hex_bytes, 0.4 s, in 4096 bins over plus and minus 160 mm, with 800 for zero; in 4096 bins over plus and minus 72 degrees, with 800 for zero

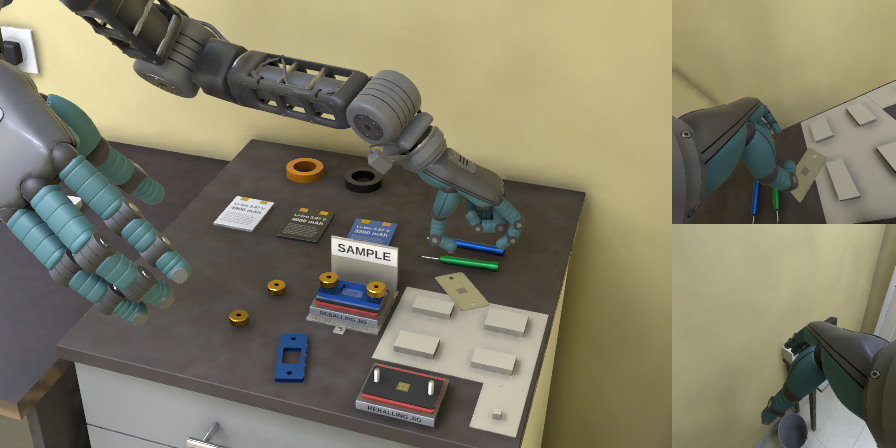R -112 304 485, 68 72 11, 25 -10 -96, 96, tips 15 -12 123, 21 106 124, 4 106 125, -13 107 122. L 178 675 1018, 11 99 -8, -98 13 17, 31, tips 16 -15 112, 15 -79 111, 6 -43 74, -10 -40 66. Base. Camera 1547, 0 53 85, 100 1 0

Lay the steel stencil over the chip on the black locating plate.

8008008008008008000008008008008008008008008008008008008007E98A68E27B18385A2BED7F28507BD8017FE76C7F38038098038017FE800800800
